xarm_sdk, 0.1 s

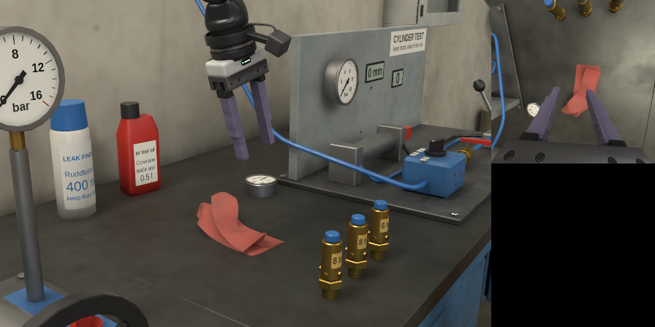R 426 108 159, -8 -25 -97, 13 96 -25, 45. Camera -49 746 361, 59 -76 -28, -79 -61 0
arm.set_servo_cartesian([425.6, 108.0, 159.3, -165.3, -2.3, 171.5])
arm.set_gripper_position(479)

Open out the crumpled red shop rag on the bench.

arm.set_servo_cartesian([453.8, 119.5, 129.8, -157.2, -2.2, 167.2])
arm.set_gripper_position(373)
